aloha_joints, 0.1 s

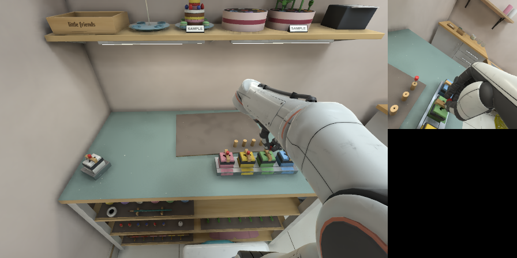R joints 4 -11 121 -68 84 79, 464 -174 136, 5 -7 -100, -1 -100 7, 2, tips 21 54 176, 34 77 178, 9 77 178, -14 61 79, -32 59 72. Torso joints 326. Base. Camera 25 153 621, 75 -3 -66, -3 -100 0
[0.065, -0.185, 2.108, -1.181, 1.459, 1.376, 0.01, 0.021, 0.054, 0.176, 0.034, 0.077, 0.178, 0.009, 0.077, 0.178, -0.014, 0.061, 0.079, -0.032, 0.059, 0.072, 0.326, 0.000, 0.000, 0.000]

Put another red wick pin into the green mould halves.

[0.065, -0.183, 2.120, -1.180, 1.446, 1.391, 0.00, 0.022, 0.060, 0.174, 0.033, 0.074, 0.177, 0.009, 0.074, 0.177, -0.014, 0.061, 0.079, -0.031, 0.059, 0.073, 0.326, 0.000, 0.000, 0.000]
